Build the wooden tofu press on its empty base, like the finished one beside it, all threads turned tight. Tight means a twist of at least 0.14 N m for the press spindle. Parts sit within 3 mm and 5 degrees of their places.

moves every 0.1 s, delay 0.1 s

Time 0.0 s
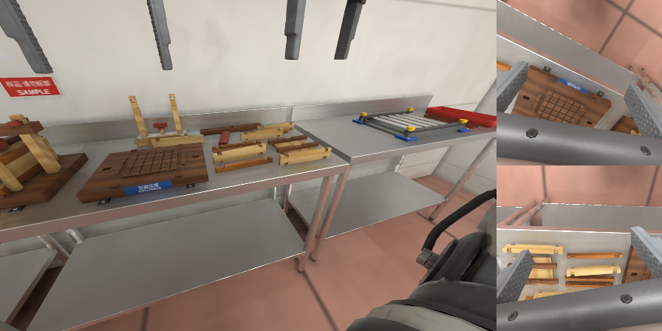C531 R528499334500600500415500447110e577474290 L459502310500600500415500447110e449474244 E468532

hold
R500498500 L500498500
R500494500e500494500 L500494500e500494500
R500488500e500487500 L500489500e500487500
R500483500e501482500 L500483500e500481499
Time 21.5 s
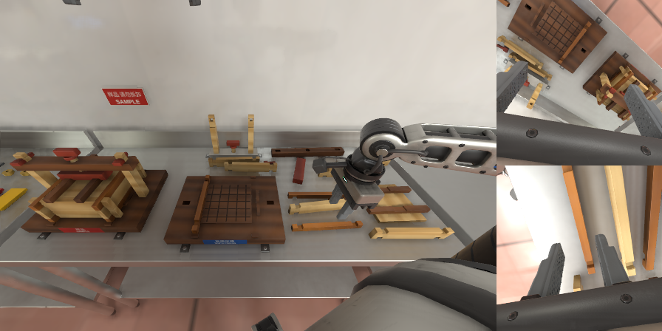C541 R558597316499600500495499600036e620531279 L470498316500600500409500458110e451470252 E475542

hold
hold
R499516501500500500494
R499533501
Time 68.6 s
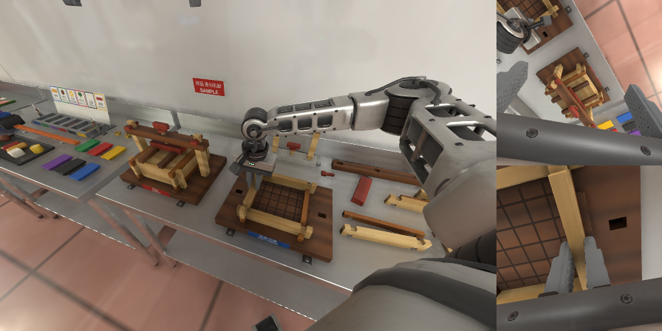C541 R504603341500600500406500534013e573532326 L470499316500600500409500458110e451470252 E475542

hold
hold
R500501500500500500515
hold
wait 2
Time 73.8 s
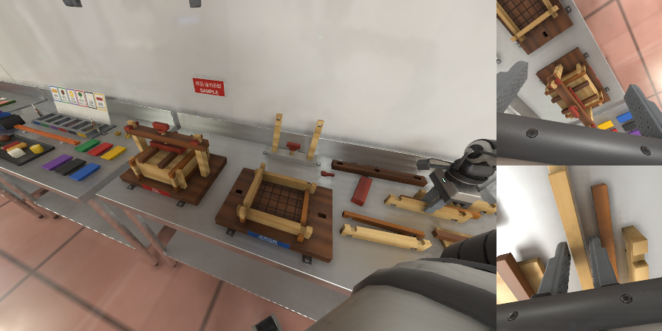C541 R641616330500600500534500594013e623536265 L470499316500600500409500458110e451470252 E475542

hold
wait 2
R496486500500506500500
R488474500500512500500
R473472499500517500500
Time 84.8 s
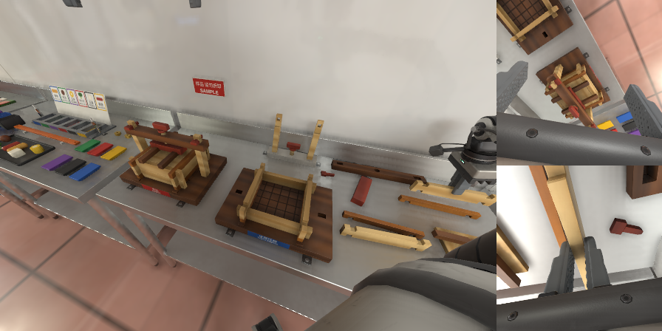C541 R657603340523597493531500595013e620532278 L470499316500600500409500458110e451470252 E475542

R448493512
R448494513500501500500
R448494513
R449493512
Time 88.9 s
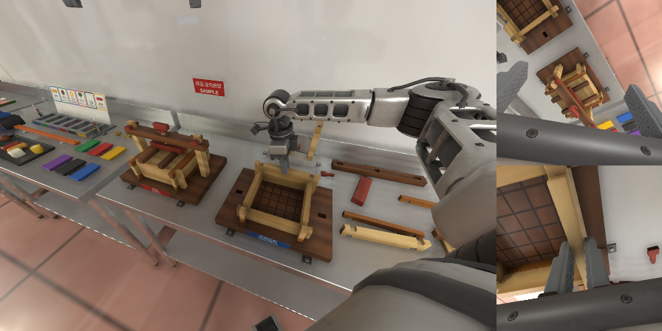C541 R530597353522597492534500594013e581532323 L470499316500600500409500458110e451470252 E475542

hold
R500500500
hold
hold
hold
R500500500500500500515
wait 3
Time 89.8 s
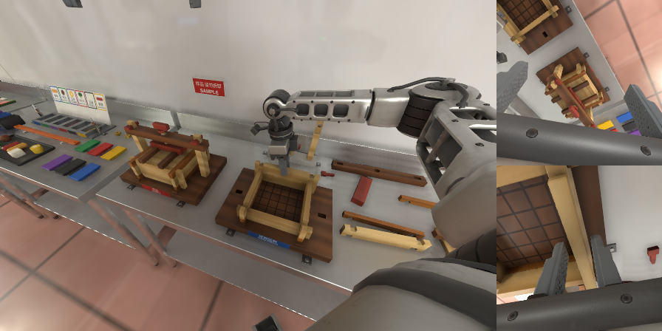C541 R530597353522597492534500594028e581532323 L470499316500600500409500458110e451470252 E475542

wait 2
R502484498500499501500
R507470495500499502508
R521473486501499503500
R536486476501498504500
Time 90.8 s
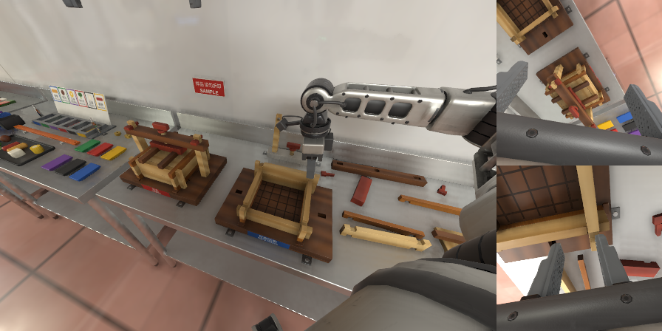C541 R551589339514599496530500595036e607531302 L470499316500600500409500458110e451470252 E475542

R544511471501498504500
R544511470501498505500
R544510470501498504500e524502437
R544510470501498504500e518503435 Le501502501
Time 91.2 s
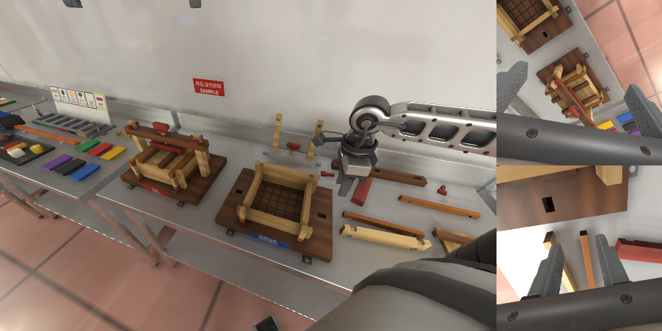C541 R567593328508600498527500596036e618532283 L470499316500600500409500458110e451470252 E475542

R544510471501498504500e511503433
R544510471501498504500
R544510470500498503500
R543511471500499502500e495498445
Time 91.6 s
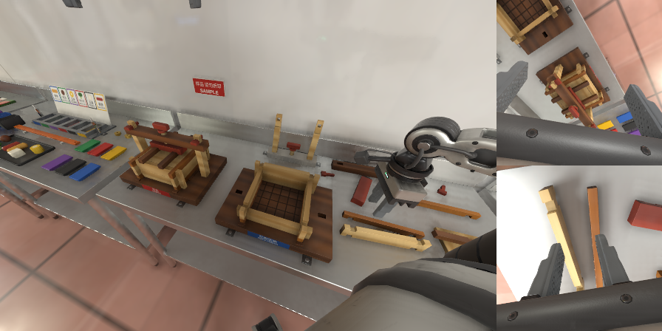C541 R588598314501600500524500597036e623532249 L470499316500600500409500458110e451470252 E475542

R536515476
R527518482
R515513491
R505505497
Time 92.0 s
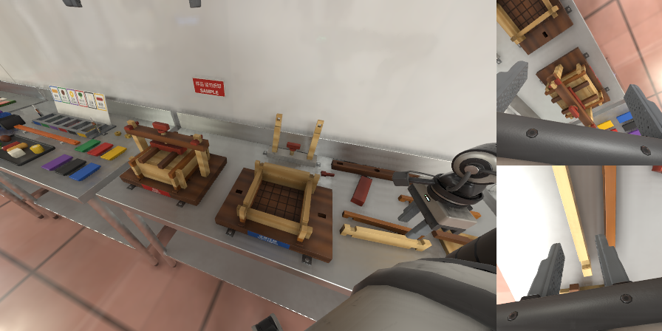C541 R602604304500600500524500597036e621531237 L470499316500600500409500458110e451470252 E475542

hold
hold
R486502503500499500494
R474506506
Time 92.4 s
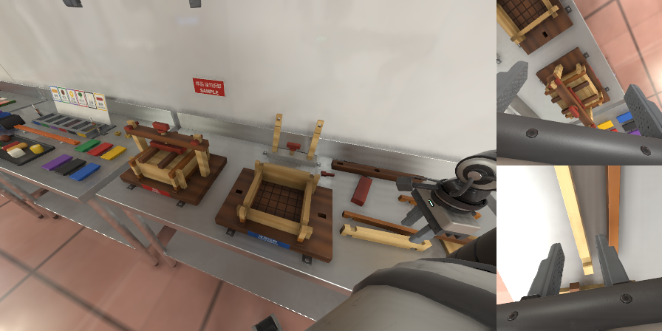C541 R600605305500600500523500597031e621531238 L470499316500600500409500458110e451470252 E475542

R475516506e503506520
R484525504e503508517
R492524502
R497517501
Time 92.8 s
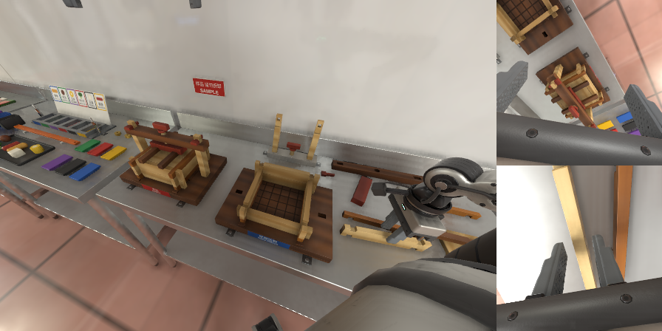C541 R593614306500600500523500597030e622533246 L470499316500600500409500458110e451470252 E475542

R500509500
hold
hold
R500499500500500500470
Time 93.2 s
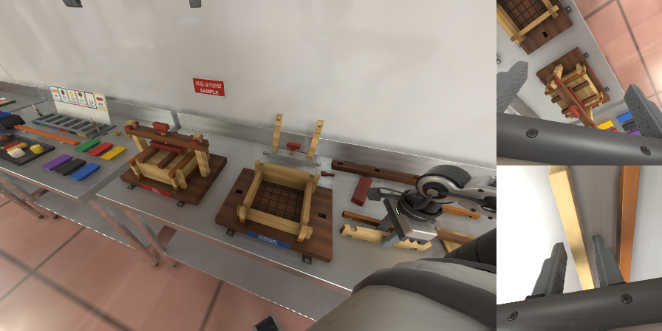C541 R593616306500600500523500597030e623533247 L470499316500600500409500458110e451470252 E475542

hold
hold
hold
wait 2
R499485500
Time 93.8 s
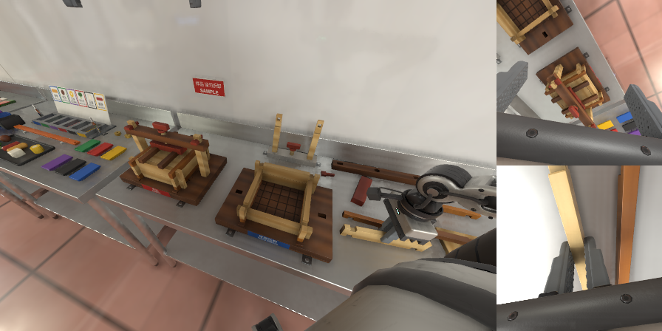C541 R593616306500600500523500597013e623533247 L470499316500600500409500458110e451470252 E475542

R496468501500501500500e499498490
R489456504500502500500e499501496
R481453509500502500500e501502508
R470459514500502500500
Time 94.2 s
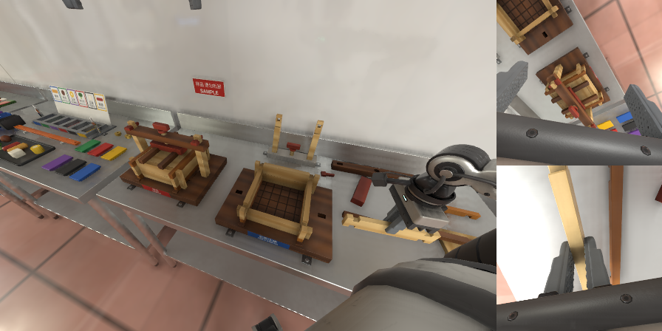C541 R588599308500600500525500597013e622533246 L470499316500600500409500458110e451470252 E475542

R460468518500502500500
R452479520499502500500
R448488520499502500500
R446492517500502501500
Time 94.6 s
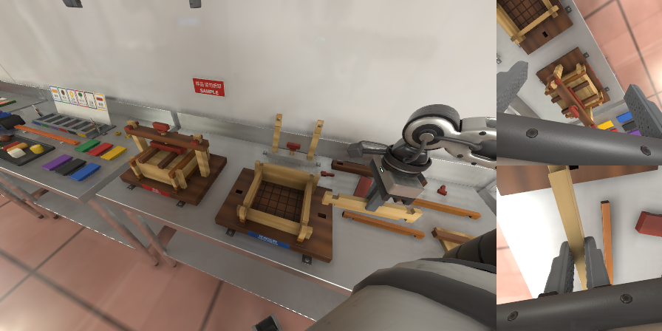C541 R569589316501600499528500596013e622532268 L470499316500600500409500458110e451470252 E475542

R445492513501502501500
R444492506500502500500
R444493501500502500500
R444493496500502501500
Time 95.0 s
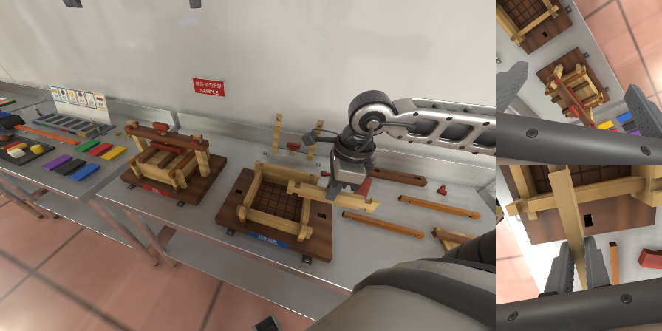C541 R545586320501600500530500595013e612531294 L470499316500600500409500458110e451470252 E475542

R445494491500502501500e461493550 Le500500499
R445498489500502500500e457492548
R448504490500502500500e452495543
R463516492500502501500e463504528
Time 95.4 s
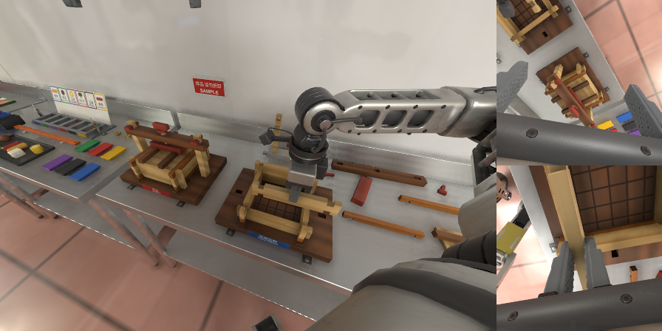C541 R522586316501600500533500594013e594529315 L470499316500600500409500458110e452470252 E475542

R480523495e480509513
R493518498e493506504
hold
R500500500500500500500
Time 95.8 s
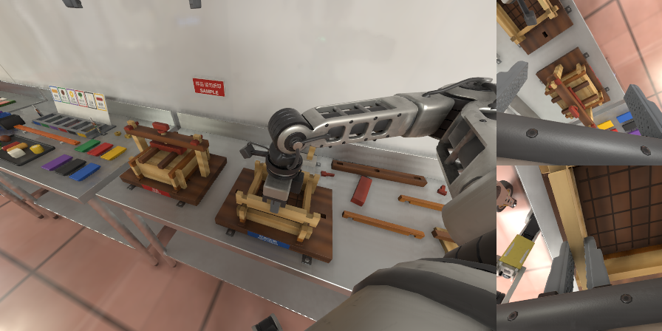C541 R516592315500600500534500594013e588531319 L470499316500600500409500458110e451470252 E475542

hold
R500500500
R499501501
R499503501
R500504500
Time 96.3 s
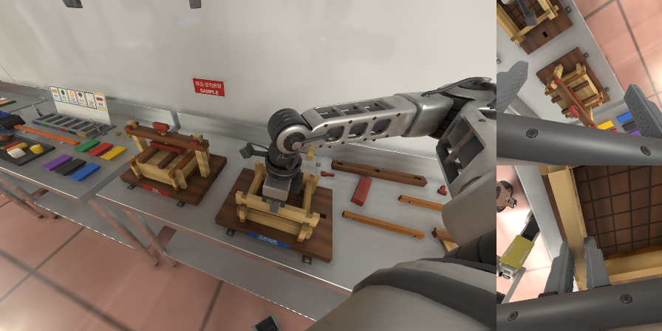C541 R516593315500600500534500594013e588531319 L470499316500600500409500458110e452470252 E475542

R500505500
R500506500
R500506500
R500505500
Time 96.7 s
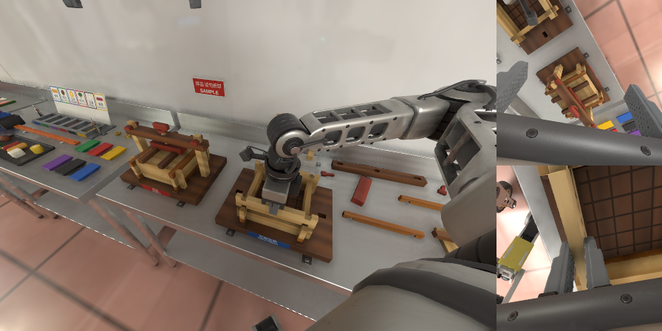C541 R516595315500600500534500594013e588532319 L470499316500600500409500458110e452470252 E475542

R500505500
R500505500
R500506500
R500506500
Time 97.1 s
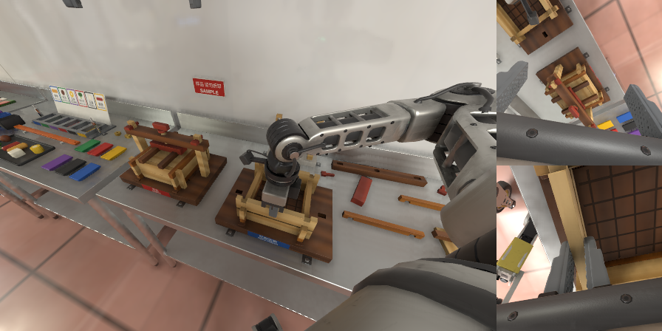C541 R516598315500600500534500594013e588533319 L470499316500600500409500458110e451470252 E475542

R500505500
hold
hold
R500501500500500500515
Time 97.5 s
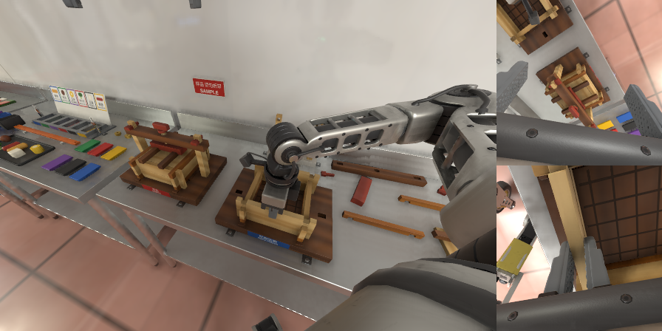C541 R516599315500600500534500594013e588534320 L470499316500600500409500458110e451470252 E475542

hold
hold
hold
R505484502
R513471506
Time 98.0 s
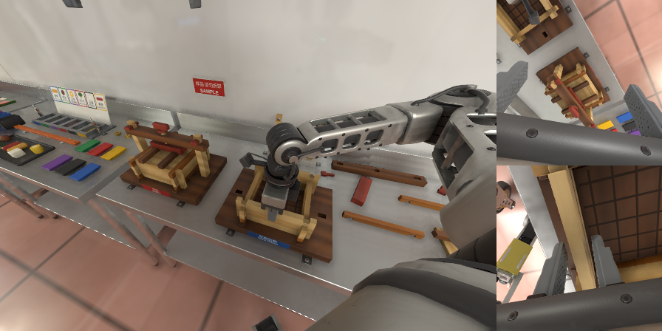C541 R516598315500600500534500594028e589533319 L470499316500600500409500458110e451470252 E475542

R529478512
R544494517
R552502519
R554504518
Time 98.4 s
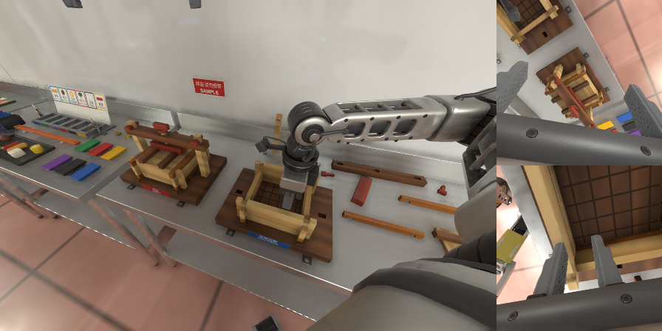C541 R531591320500600500534500594028e604531306 L470499316500600500409500458110e451470252 E475542

R555504516
R555505514
R555505512
R555505511500500500508
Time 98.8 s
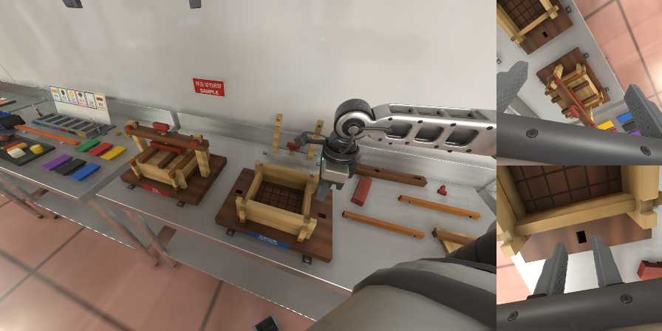C541 R554593327500600500534500594028e617532287 L470499316500600500409500458110e451470252 E475542

R556504509e514503462 Le501500500
R556504508
R556505506
R556505504
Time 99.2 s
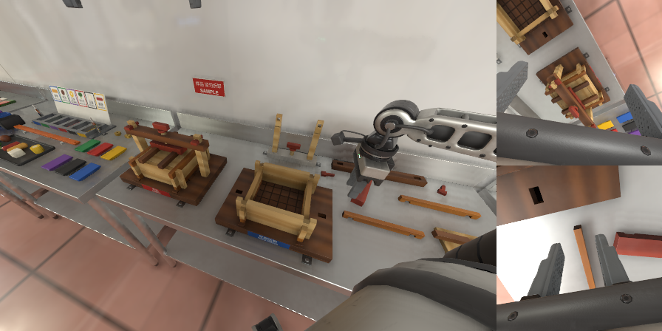C541 R578595331499600500534501594036e622532271 L470499316500600500409500458110e452470252 E475542

R556504504e504501475
R556504503e503503479
R557505501e502501483
R556505501e501500488
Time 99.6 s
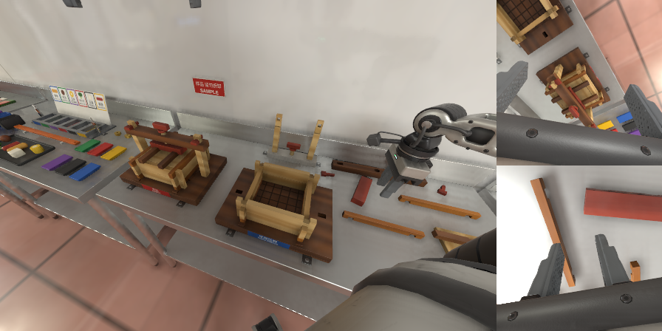C541 R603597332499600500534501594036e623532262 L470499316500600500409500458110e452470252 E475542

R556504500e501499493
R556504500e500500497
R557505500e499502500
R556505501e499503505
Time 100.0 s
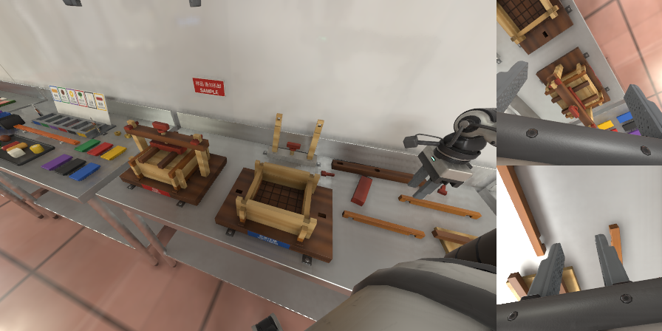C541 R627598332499600500534501594036e623533261 L470499316500600500409500458110e452470252 E475542

R556504501
R555504500500500499500
R549504501
R541504501
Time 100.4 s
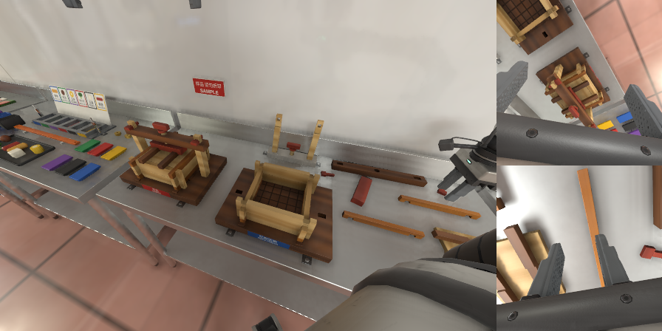C541 R651601331499600500535501594036e622533268 L470499316500600500409500458110e452470252 E475542

R524502501
hold
hold
hold
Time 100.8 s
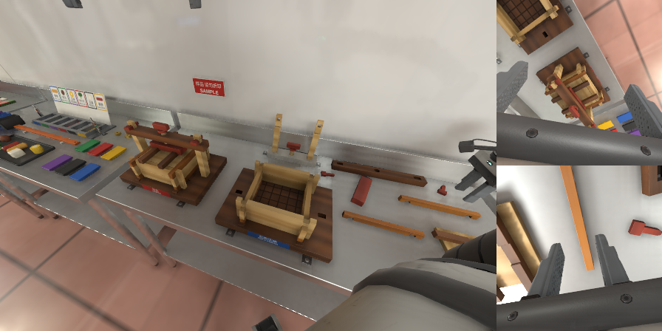C541 R660601332500600500534500594036e621533272 L470499316500600500409500458110e452470252 E475542

R493513503500500500494
R486526505
R487535505e497506505
R493537503500499500500
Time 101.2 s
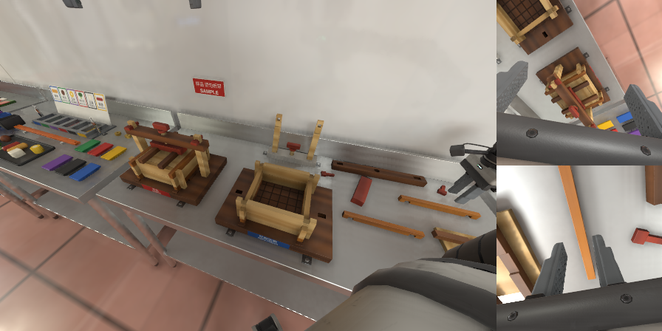C541 R656609333500600500534500594030e621535274 L470499316500600500409500458110e452470252 E475542

R498530502
R500520500
R500509500
R500503500
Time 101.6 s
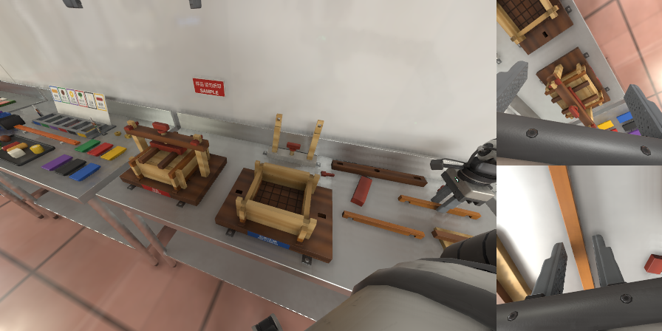C541 R655620333500600500534500594030e620536278 L470499316500600500409500458110e452470252 E475542

R500500500
R500500500500500500470
hold
hold
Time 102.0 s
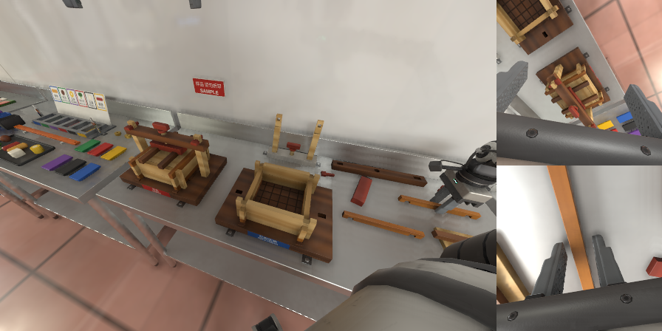C541 R655620333500600500534500594013e620536278 L470499316500600500409500458110e452470252 E475542

hold
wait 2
R491490500500497500500
R481480500500493500500
R467477501500489500500
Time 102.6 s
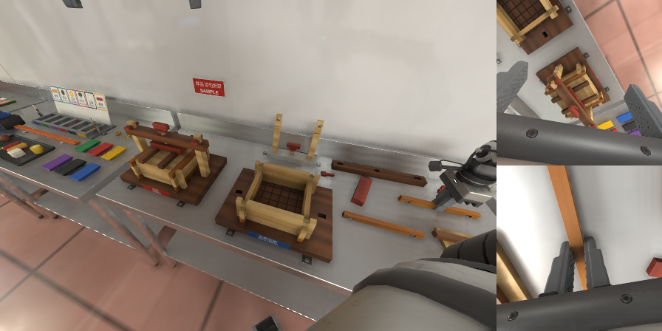C542 R652618334500600500531500595013e621535273 L470499316500600500409500458110e452470251 E475542

R455481502500487500500e505498478
R449485503500485500500e503499481
R447486503500485500500e502499488
R447486503500485501500
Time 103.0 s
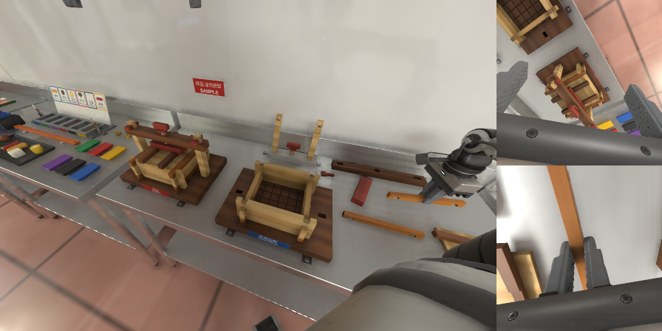C541 R633610334501600500511500599013e623534266 L470499316500600500409500458110e452470252 E475542

R447486502500485501500
R447486502500485501500
R447486503499485500500
R448487503499485500500e498502511
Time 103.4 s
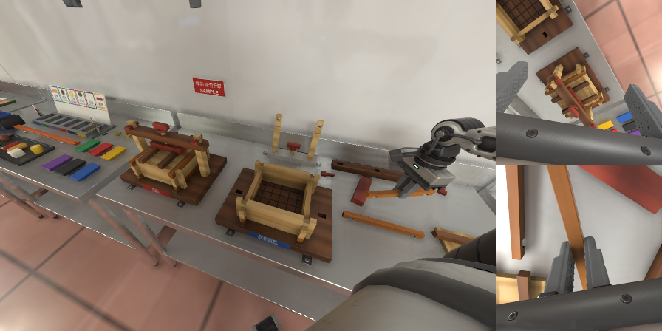C541 R611604335500600500489500599013e622532267 L470499316500600500409500458110e452470252 E475542

R448487502500485501500
R448486502500486501500
R448486502499486500500
R447486503499485500500
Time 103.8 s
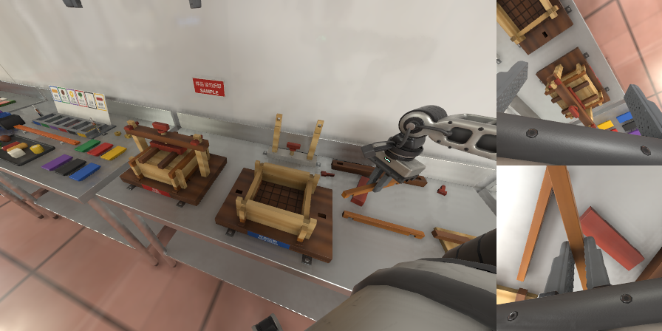C541 R588598337500600500467500595013e621532275 L470499316500600500409500458110e452470252 E475542

R447486503500485501500
R448486502500485501500
R448486502500485501500
R448486503500485500500
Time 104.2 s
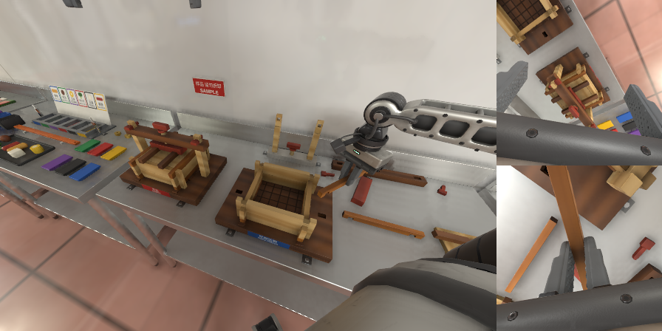C541 R568592338500600500449500586013e617532285 L470499316500600500409500458110e452470252 E475542

R448486503500486500500
R448486503500485500500
R448486503500485501500e469492537
R448486502500485501500e466489536 Le498500501
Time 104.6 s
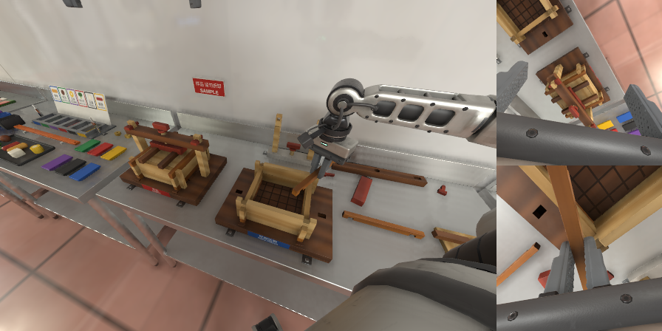C541 R543586339500600500429500571013e604530306 L470499316500600500409500458110e452470251 E475542

R448487503500486500500
R448489502500485500500
R447493503500485501500
R450505502500485501500
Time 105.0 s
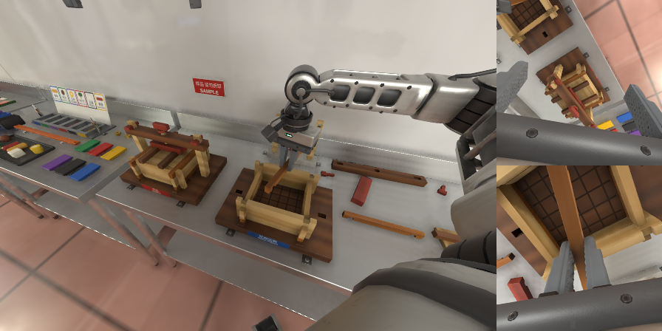C541 R521580340500600500416500553013e587526320 L470499316500600500409500458110e451470252 E475542

R456517502500486500500
R471526502500489500500
R487528501500492501500
R497518500500495501500
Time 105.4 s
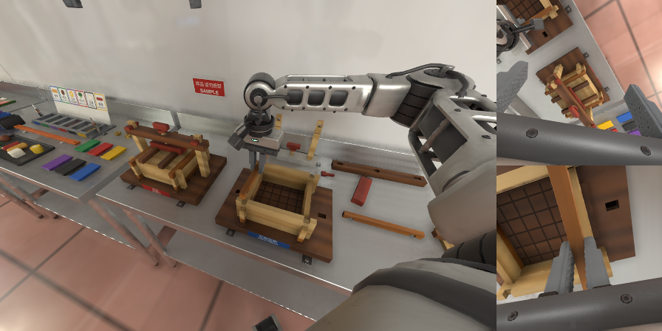C541 R505588341501600499407501537013e575530326 L470499316500600500409500458110e451470252 E475542

R500506500
hold
hold
hold
R500501500e499496500
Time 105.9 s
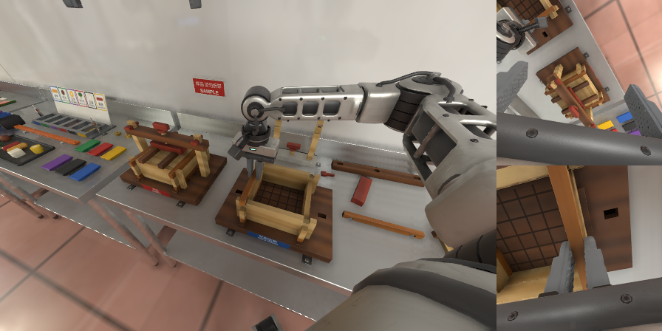C541 R504591341500600499406500534013e575531326 L470499316500600500409500458110e451470252 E475542

R499503500
R499504500501500500500
R500505500
R500506499
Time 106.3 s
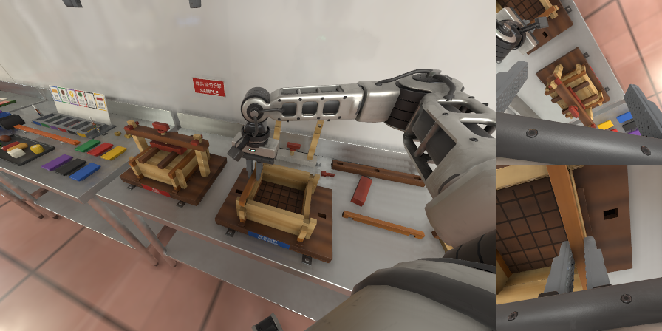C541 R504593341500600500406500534013e574530326 L470499316500600500409500458110e451470252 E475542

R500506500
R500506500
R500506500
R500506500
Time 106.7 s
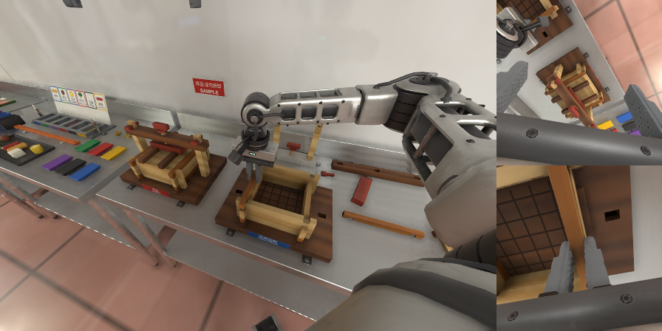C541 R504595341500600500406500534013e574531326 L470499316500600500409500458110e451470252 E475542

R500505500
R500506500
R500505500
hold
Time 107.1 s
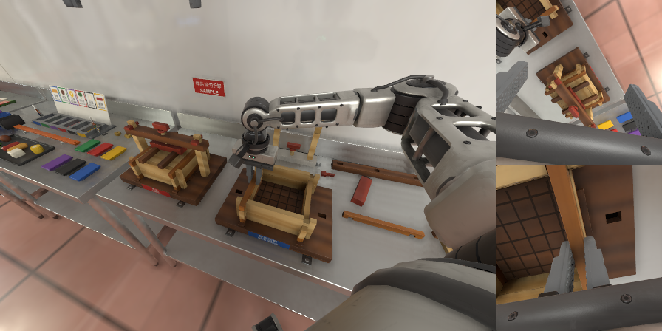C541 R504598341500600500406500534013e574532326 L470499316500600500409500458110e451470252 E475542

hold
R500501500500500500515
hold
hold
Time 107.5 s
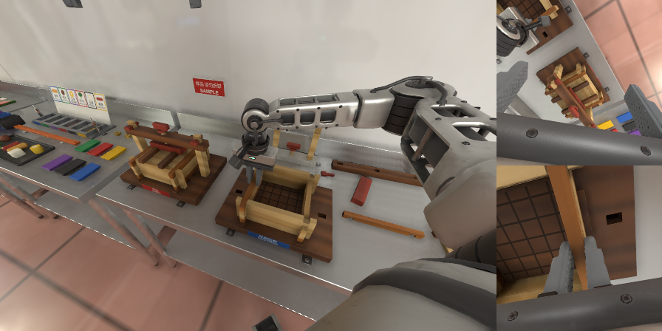C541 R504598341500600500406500534028e574532326 L470499316500600500409500458110e451470252 E475542

hold
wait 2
R505486499500504500500
R513474497500508500500
R530480493500515500500
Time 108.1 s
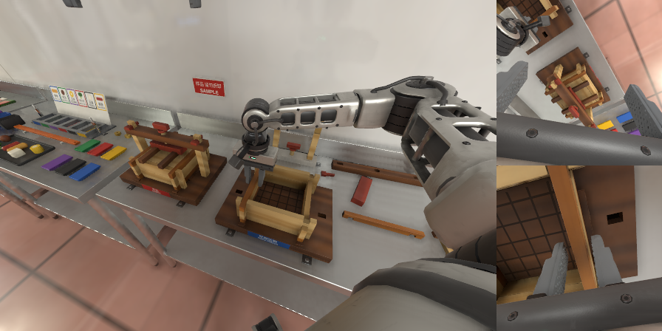C542 R506594340500600500407500538028e577530325 L470499316500600500409500458110e451470252 E475542

R545495489500520500500
R552504487500523500500
R552506487500523500500
R552507487499523500500
